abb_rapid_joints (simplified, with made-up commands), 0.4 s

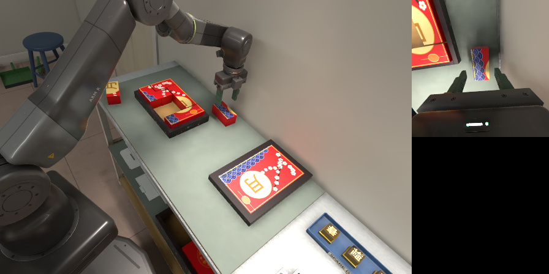R joints 3 62 50 0 68 -71, 729 -101 103, 0 0 -100, 93 -37 0, 65. Torso joints 479. Camera 54 -411 668, 60 33 -73, 57 -82 9
MoveAbsJ [3.1,61.7,50.0,0.0,68.0,-71.3], v10, fine, tool0;
g_MoveTo 64.9;
Set_torso [479.5];

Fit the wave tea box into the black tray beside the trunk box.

MoveAbsJ [3.1,63.5,50.2,0.0,66.1,-70.7], v50, fine, tool0;
